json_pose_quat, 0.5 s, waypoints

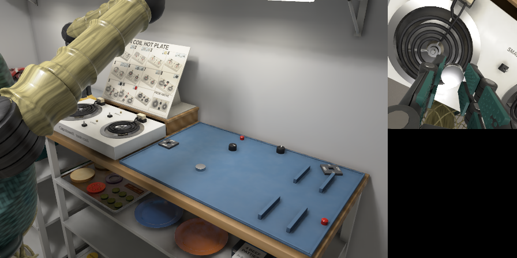R 586 312 1020, 0 -1 -100, 26 -97 1, 31. Base. Camera -146 -884 1444, 71 58 -41, 63 -77 0
{"arm": {"position": [0.586, 0.312, 1.020], "rotation": [0.004, 0.992, 0.130, -0.001], "gripper": 0.031}, "base": [0.000, 0.000, 0.000]}

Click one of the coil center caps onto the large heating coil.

{"arm": {"position": [0.581, 0.356, 0.970], "rotation": [0.001, 0.991, 0.130, 0.002], "gripper": 0.022}}
